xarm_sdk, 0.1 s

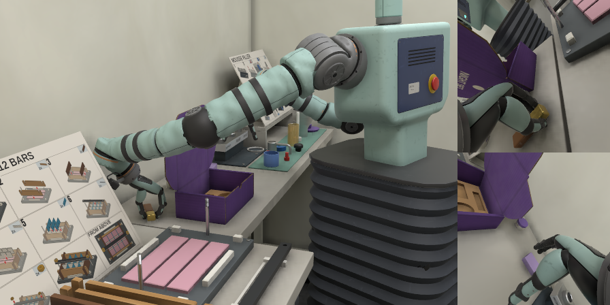R 490 54 933, 0 0 -100, 65 76 0, 81, tips 13 -10 103, 18 89 104, 3 90 105. L 408 465 813, 8 -4 -100, 49 87 0, 17, tips 13 -22 104, 17 -51 105, 3 -51 106. Base. Camera -675 1219 1335, 70 -67 -26, -69 -72 -1
right.set_servo_cartesian([489.8, 53.6, 933.5, -179.9, 0.2, 139.8])
right.set_gripper_position(850)
right.move_thumb(12.7, -10.4, 103.3)
right.move_index(17.8, 89.0, 104.3)
right.move_middle(3.4, 89.6, 105.3)
left.set_servo_cartesian([408.1, 464.7, 812.9, 180.0, 5.3, 151.0])
left.set_gripper_position(177)
left.move_thumb(13.0, -22.1, 104.4)
left.move_index(17.4, -51.4, 105.3)
left.move_middle(3.1, -51.4, 105.7)
base.move(0.0, 0.0, 0.0)

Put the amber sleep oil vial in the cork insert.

right.set_servo_cartesian([489.8, 53.5, 933.5, -179.9, 0.2, 139.8])
right.move_thumb(12.6, -10.3, 103.3)
left.set_servo_cartesian([408.0, 464.6, 815.8, 180.0, 5.3, 151.2])
left.set_gripper_position(19)
left.move_thumb(14.8, -44.1, 97.4)
left.move_index(16.7, -40.3, 101.1)
left.move_middle(4.1, -43.6, 101.8)
